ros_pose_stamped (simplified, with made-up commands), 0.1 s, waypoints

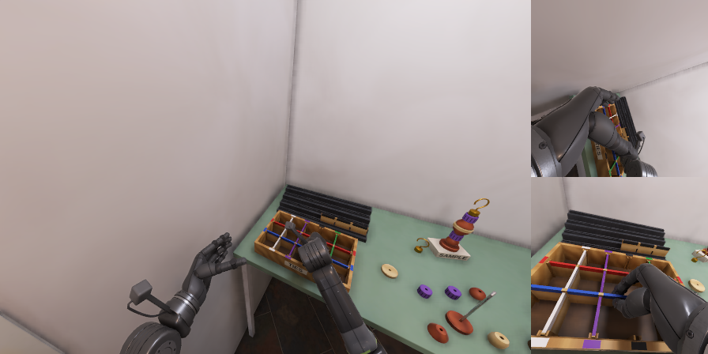R 460 -318 905, 41 12 -91, 43 -90 7, 0, tips 14 39 124, 23 51 125, 9 54 125, -10 43 56, -21 38 53. L 391 -47 1099, 24 -96 13, -94 -20 27, 96, tips 15 12 123, 21 -106 124, 4 -106 125, -13 -107 122, -28 -104 102. Base. Camera 77 -30 1489, 82 -28 -50, -32 -95 0
right_pose: {position: {x: 0.4604, y: -0.3182, z: 0.9050}, orientation: {x: -0.951, y: -0.221, z: -0.217, w: 0.014}}
right_gripper: {position: 0.0000}
right_thumb: {thumb_x: 0.0136, thumb_y: 0.0386, thumb_z: 0.1236}
right_index: {index_x: 0.0229, index_y: 0.0506, index_z: 0.1255}
right_middle: {middle_x: 0.0092, middle_y: 0.0539, middle_z: 0.1247}
right_ring: {ring_x: -0.0105, ring_y: 0.0426, ring_z: 0.0561}
right_little: {little_x: -0.0206, little_y: 0.0382, little_z: 0.0534}
left_pose: {position: {x: 0.3913, y: -0.0474, z: 1.0989}, orientation: {x: 0.570, y: -0.332, z: 0.525, w: 0.538}}
left_gripper: {position: 0.0960}
left_thumb: {thumb_x: 0.0151, thumb_y: 0.0120, thumb_z: 0.1231}
left_index: {index_x: 0.0211, index_y: -0.1057, index_z: 0.1242}
left_middle: {middle_x: 0.0040, middle_y: -0.1062, middle_z: 0.1253}
left_ring: {ring_x: -0.0126, ring_y: -0.1069, ring_z: 0.1215}
left_little: {little_x: -0.0282, little_y: -0.1044, little_z: 0.1022}
base: {forward: 0.0000, left: 0.0000, turn_left: 0.000}

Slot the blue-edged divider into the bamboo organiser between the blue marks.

right_pose: {position: {x: 0.4602, y: -0.3178, z: 0.8976}, orientation: {x: -0.949, y: -0.228, z: -0.216, w: 0.017}}
right_gripper: {position: 0.0003}
right_thumb: {thumb_x: 0.0171, thumb_y: 0.0667, thumb_z: 0.1099}
right_index: {index_x: 0.0201, index_y: 0.0374, index_z: 0.1202}
right_middle: {middle_x: 0.0054, middle_y: 0.0408, middle_z: 0.1177}
right_ring: {ring_x: -0.0098, ring_y: 0.0421, ring_z: 0.0562}
right_little: {little_x: -0.0196, little_y: 0.0381, little_z: 0.0538}
left_pose: {position: {x: 0.3918, y: -0.0479, z: 1.0987}, orientation: {x: 0.572, y: -0.334, z: 0.524, w: 0.535}}
base: {forward: -0.0001, left: -0.0001, turn_left: -0.001}
